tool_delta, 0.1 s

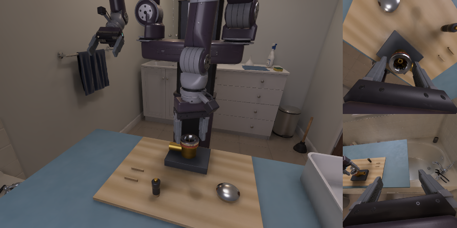R -269 76 742, -15 58 -80, -99 -2 17, 94. L 60 290 464, 0 100 -1, -97 0 -23, 68. Base. Camera 1240, 1 42 91, 100 -1 0

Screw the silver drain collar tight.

R500500500500500500500 L500500500500499446500 B500500500
